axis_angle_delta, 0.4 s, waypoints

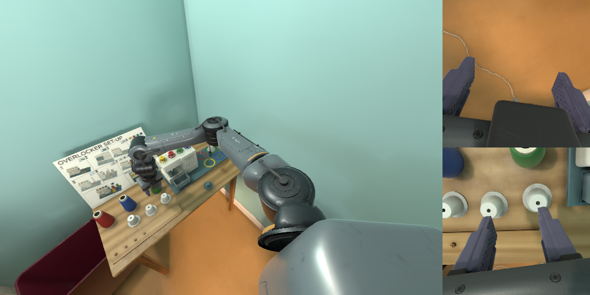R 529 -444 144, 18 -5 -98, -62 -78 -7, 50. L 463 -7 9, 0 0 -100, 0 -100 0, 94. Base. Head -86 44. Camera 166 -82 803, 5 -72 -69, -100 -7 0

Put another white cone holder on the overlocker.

right position: 10.5 10.8 -6.6; rotation: 0.27 0.89 -0.36 11.4
left position: 0.0 0.0 0.0; rotation: -0.94 0.33 0.11 0.1
base: 0.0 0.0 0.0
